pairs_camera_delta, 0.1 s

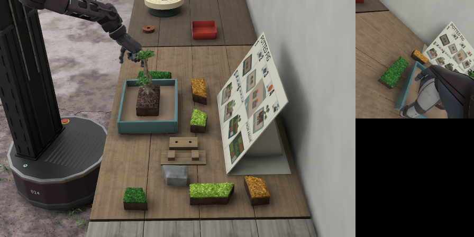R -168 -206 1695, -10 82 57, 98 19 -10, 45, tips 13 -1 104, 13 79 105, 5 36 63, -8 34 56, -18 33 50. Base. Camera 957, -2 -80 -59

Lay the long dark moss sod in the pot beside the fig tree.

position x=+7 y=-3 z=+7 rotation rx=-7.8 ry=-10.0 rz=-8.9 grip=-1 thumb thumb_x=+0 thumb_y=+0 thumb_z=+0 index index_x=+0 index_y=+0 index_z=+0 middle middle_x=+0 middle_y=+0 middle_z=+0 ring ring_x=+0 ring_y=+0 ring_z=+0 little little_x=+0 little_y=+0 little_z=+0 | base forward=+0 left=+0 turn_left=+0.0
